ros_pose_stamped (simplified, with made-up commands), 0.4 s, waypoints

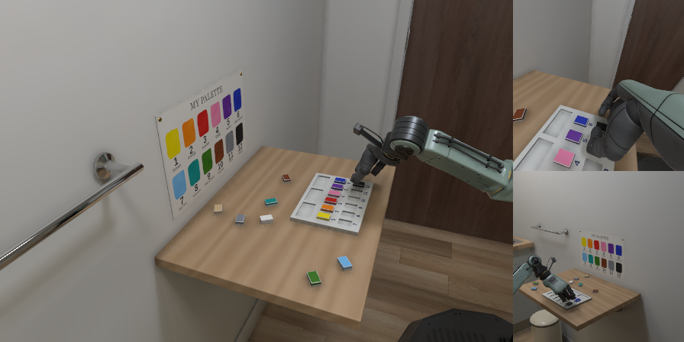R 473 -125 845, 46 -10 -88, -22 -97 0, 15, tips 22 31 129, 23 78 131, 8 52 84, -14 50 75. Base. Camera 531 823 1375, 21 -85 -48, -98 -22 -3
pose: {position: {x: 0.4726, y: -0.1253, z: 0.8451}, orientation: {x: 0.964, y: -0.110, z: 0.240, w: 0.027}}
gripper: {position: 0.0152}
thumb: {thumb_x: 0.0218, thumb_y: 0.0309, thumb_z: 0.1290}
index: {index_x: 0.0234, index_y: 0.0782, index_z: 0.1310}
middle: {middle_x: 0.0083, middle_y: 0.0523, middle_z: 0.0844}
ring: {ring_x: -0.0136, ring_y: 0.0496, ring_z: 0.0745}
base: {forward: 0.0000, left: 0.0000, turn_left: 0.000}

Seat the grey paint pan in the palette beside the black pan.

pose: {position: {x: 0.5857, y: -0.0438, z: 0.8480}, orientation: {x: 0.970, y: -0.046, z: 0.239, w: 0.009}}
gripper: {position: 0.0296}
thumb: {thumb_x: 0.0215, thumb_y: 0.0226, thumb_z: 0.1288}
index: {index_x: 0.0214, index_y: 0.0892, index_z: 0.1300}
middle: {middle_x: 0.0083, middle_y: 0.0527, middle_z: 0.0896}
ring: {ring_x: -0.0136, ring_y: 0.0486, ring_z: 0.0795}
